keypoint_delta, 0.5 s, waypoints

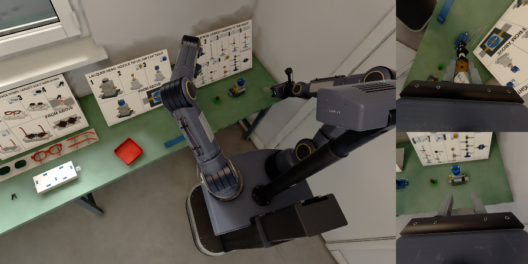R 486 983 767, -31 75 59, 89 0 46, 41. L 52 936 741, 0 100 1, -87 0 50, 26. Base. Camera 1949, 10 89 45, 99 -11 0

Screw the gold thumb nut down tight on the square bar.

R500500500500500500500500500 L500500501536500495465499502 B500500500
